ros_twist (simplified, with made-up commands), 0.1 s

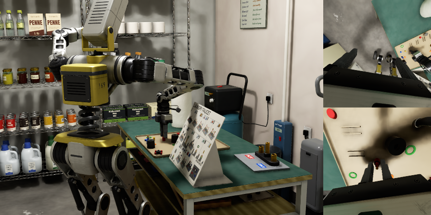R 448 -115 38, 0 0 -100, -57 -82 0, 22. L 511 264 409, 0 0 -100, 2 -100 0, 110. Base. Camera -1357 -988 581, 88 43 -19, 44 -90 -2

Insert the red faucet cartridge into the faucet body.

right_twist: {linear: {x: 0.000, y: 0.000, z: 0.000}, angular: {x: 0.00, y: 0.00, z: 0.00}}
right_gripper: {position: 0.000}
left_twist: {linear: {x: 0.000, y: 0.000, z: 0.000}, angular: {x: 0.00, y: 0.00, z: 0.00}}
left_gripper: {position: 0.110}
cmd_vel: {linear: {x: 0.000, y: 0.000}, angular: {z: 0.00}}
